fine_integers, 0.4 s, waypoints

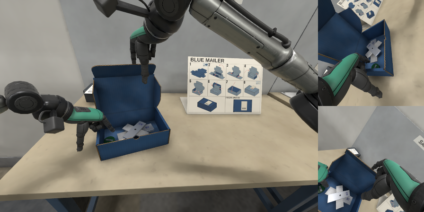R 602 -22 273, 28 7 -96, 91 29 28, 58, tips 15 -2 124, 15 97 125, 6 43 74, -10 41 66, -21 39 60. L 550 126 55, 3 -1 -100, -62 78 -3, 69, tips 15 12 123, 15 -102 125, 7 -41 71, -10 -41 66, -21 -39 59. Base. Camera 221 -15 381, 83 -16 -53, -16 -99 5
60160,-2166,27296,17437,23682,3310,5757,1512,-243,12448,1518,9690,12506,596,4337,7383,-1030,4052,6595,-2140,3880,5954,54968,12581,5502,-10306,29370,-316,6885,1513,1240,12291,1527,-10168,12499,659,-4123,7121,-1012,-4059,6622,-2143,-3897,5927,0,0,0

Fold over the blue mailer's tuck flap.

61378,-1950,24257,16835,22846,4794,5692,1518,-261,12492,1545,9578,12536,595,4330,7384,-1039,4059,6570,-2105,3887,5938,54758,12449,4382,-10319,29594,-27,7016,1552,1204,12327,1582,-10601,12349,639,-4401,7796,-1052,-4021,6698,-2117,-3895,5925,-6,8,3
